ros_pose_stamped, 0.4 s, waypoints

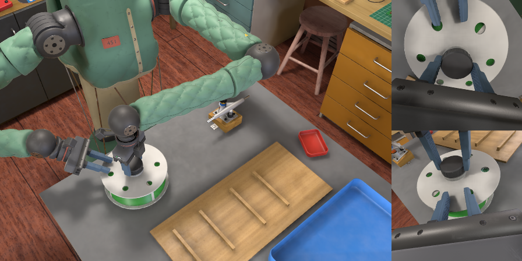R 587 -277 86, 53 72 -45, 81 -59 0, 30. L 636 -209 98, 0 0 -100, -55 84 0, 58. Camera 1379 -436 1168, -54 34 -77, 53 85 0
right_pose: {position: {x: 0.5869, y: -0.2772, z: 0.0862}, orientation: {x: -0.759, y: -0.387, z: -0.468, w: 0.236}}
right_gripper: {position: 0.0297}
left_pose: {position: {x: 0.6365, y: -0.2090, z: 0.0982}, orientation: {x: 0.285, y: -0.958, z: 0.000, w: 0.001}}
left_gripper: {position: 0.0584}

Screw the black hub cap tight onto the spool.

right_pose: {position: {x: 0.5868, y: -0.2774, z: 0.0820}, orientation: {x: -0.761, y: -0.388, z: -0.463, w: 0.235}}
left_pose: {position: {x: 0.6366, y: -0.2093, z: 0.0988}, orientation: {x: 0.103, y: -0.995, z: -0.001, w: 0.002}}
left_gripper: {position: 0.0546}
